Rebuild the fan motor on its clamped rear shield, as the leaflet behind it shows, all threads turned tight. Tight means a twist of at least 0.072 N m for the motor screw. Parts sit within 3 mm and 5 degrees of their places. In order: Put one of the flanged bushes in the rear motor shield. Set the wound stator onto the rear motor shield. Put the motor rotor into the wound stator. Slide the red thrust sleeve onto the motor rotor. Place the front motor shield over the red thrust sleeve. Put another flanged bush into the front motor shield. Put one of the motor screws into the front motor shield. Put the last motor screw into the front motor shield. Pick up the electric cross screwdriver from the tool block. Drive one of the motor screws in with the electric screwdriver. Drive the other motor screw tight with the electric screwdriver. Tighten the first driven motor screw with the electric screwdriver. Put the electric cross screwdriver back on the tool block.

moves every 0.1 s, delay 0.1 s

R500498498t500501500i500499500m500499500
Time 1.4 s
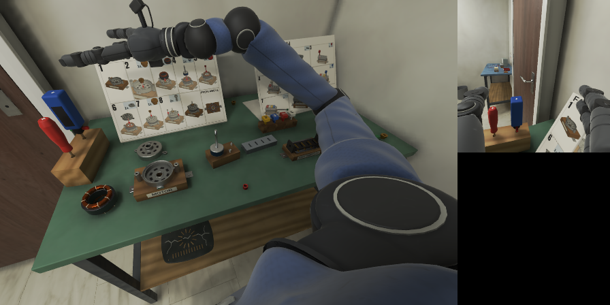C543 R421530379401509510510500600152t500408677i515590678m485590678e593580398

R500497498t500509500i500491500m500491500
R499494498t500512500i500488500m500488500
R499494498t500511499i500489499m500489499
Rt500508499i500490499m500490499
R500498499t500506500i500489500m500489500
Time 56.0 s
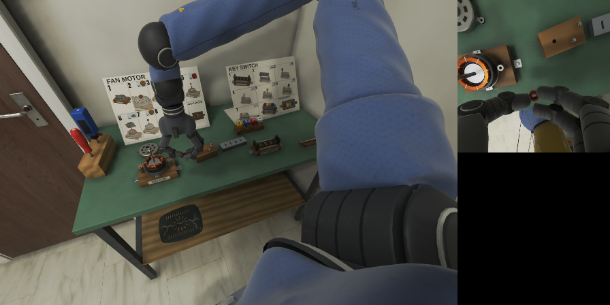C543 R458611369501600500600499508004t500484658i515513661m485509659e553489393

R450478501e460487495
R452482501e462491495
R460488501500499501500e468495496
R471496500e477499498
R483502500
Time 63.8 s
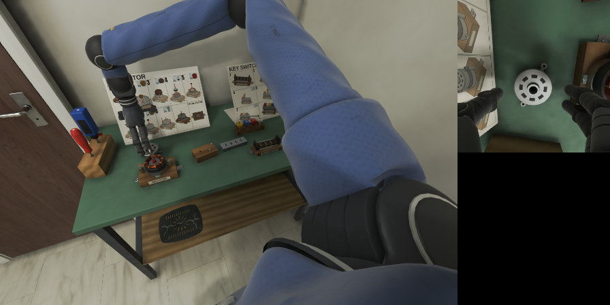C543 R412626404500600499533499406106t500435677i515563678m485563678e515507398

R499499499
hold
R500499499
R501502499
R502509499
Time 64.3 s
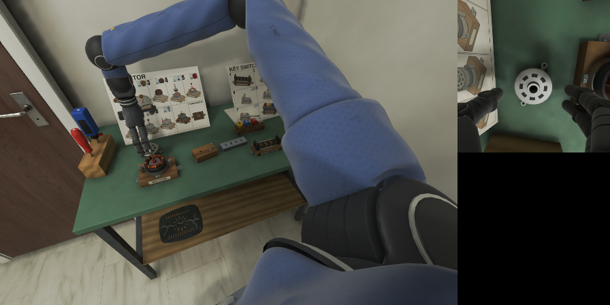C543 R412626404500600500533500406106t500435677i515563678m485563678e515508398

R502516500
R501519500
R501518499
R500514498
R500508498
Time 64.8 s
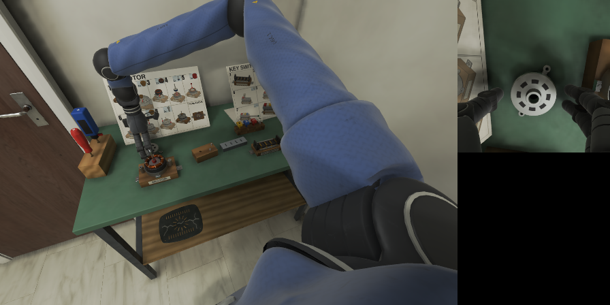C543 R412636404500600500533500406106t500435677i515563678m485563678e514513400

hold
R500499499
hold
hold
Rt500512500i500492500m500492500
Rt500515500i500488500m500488500
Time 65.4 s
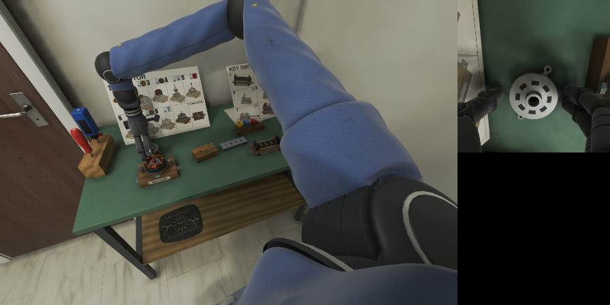C543 R412637404500600500533500406101t500438677i515562678m485562678e514514400

Ri500488500m500488500
Rt500505500i500490500m500490500
Rt500490500i500495500m500495500
Rt500495500i500498500m500498500
Rt500508499i500491499m500491499
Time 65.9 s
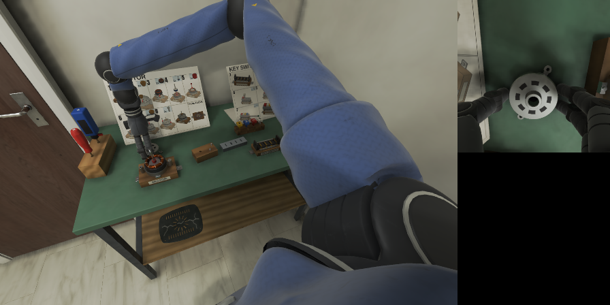C543 R412637404500600500533500406084t500442677i515549678m485549678e514514400

Rt500524497i500481497m500481497
Rt500525497i500480497m500480497
Rt500526496i500480495m500480495
R500494498t500525497i500481494m500480494
R500485498501500500500t500524497i500482494m500482494
R502474496501499500500t500523497i500483495m500483495e504485496
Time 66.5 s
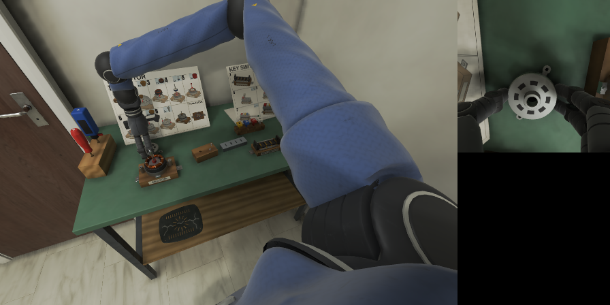C543 R412636404500600500533500406075t500447676i515545676m485545676e515513400

R505463491500496500500t500521498i500485497m500484497e508480495
R507455487500493500500t500520498m500485498e511474493
R508449486500490500500t500519498i500487498m500486498
R510448483500487500500t500518498m500487498
R511449479500485499500
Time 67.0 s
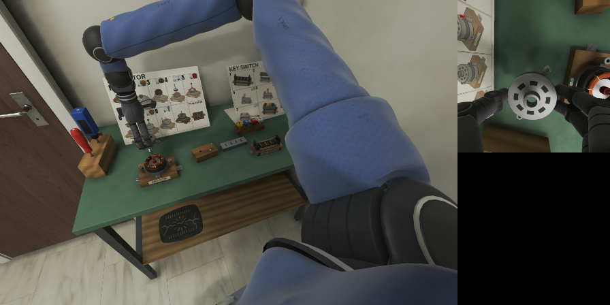C543 R415614399499600501544501410076t500446676i515545675m485545676e522498396

R516457473500485499500e514464485
R521469463499486499500e517462483
R525481457499487499500e520475489
R525491458500490499500e519490497
R521499465499493499500e514498501
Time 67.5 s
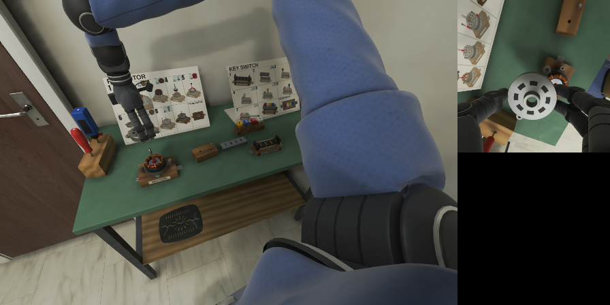C543 R426597382499600501566501424076t500446676i515545675m485545676e532483390

R515505474499496499500e508503503
R509508484e505506504
R503508493e501507504
R500506497e499505503
hold
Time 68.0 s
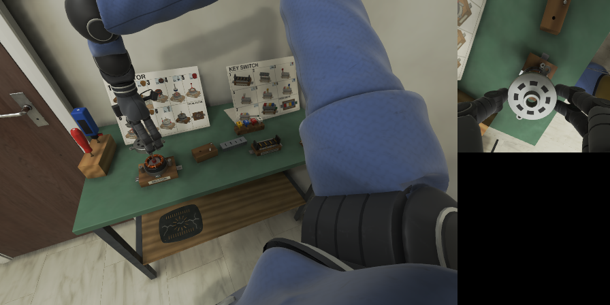C543 R431600373500600501569501428076t500446676i515545675m485545676e534484390

hold
hold
R501504498500499501500
R502511498501498502500
R502518498501499502500
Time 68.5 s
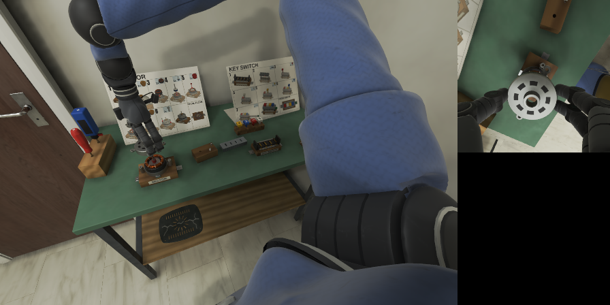C543 R432604372499600501570502429076t500446676i515545675m485545676e534486392

R501522498
R500524498
R500524498e495514507
R499520498e496511505
R500514498t500517498i500488498m500488498
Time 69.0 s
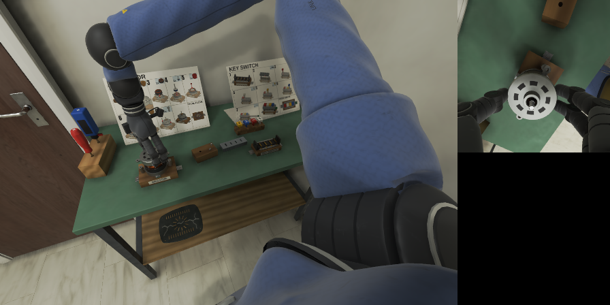C543 R432617372498600501570502429076t500446676i515545675m485545676e532492395

R500507499
hold
hold
hold
R500501498
R500503498501500501500
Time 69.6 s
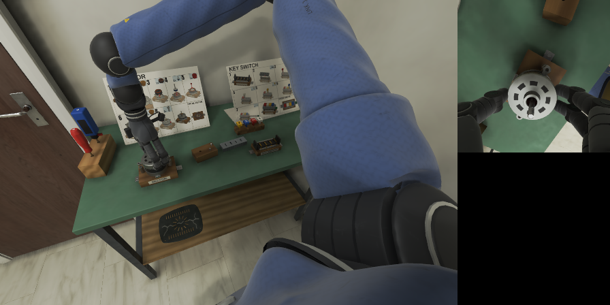C543 R432619372498600501570503429076t500446676i515545675m485545675e531494396

R500504498
R500503499
R500502499
hold
R500499498
hold
Rt500513499i500491499m500491499
Rt500504500i500497500m500497500
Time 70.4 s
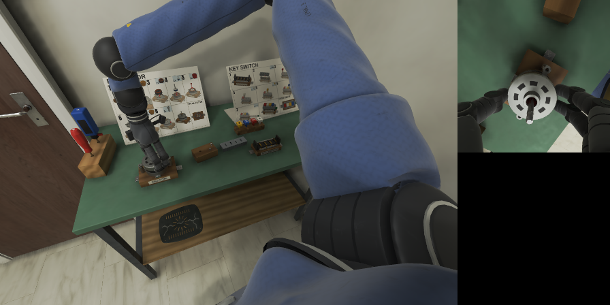C543 R432621372497600502570503429080t500444676i515547677m485547677e531495396

Rt500499500i500501501m500501501
Rt500498500i500502503m500502503
Rt500497500i500503502m500503502
Rt500496500i500504501m500504501
Rt500493500i500511500m500511500
Rt500496500m500510500
Rt500500501
Rt500502500m500502500
R500497499
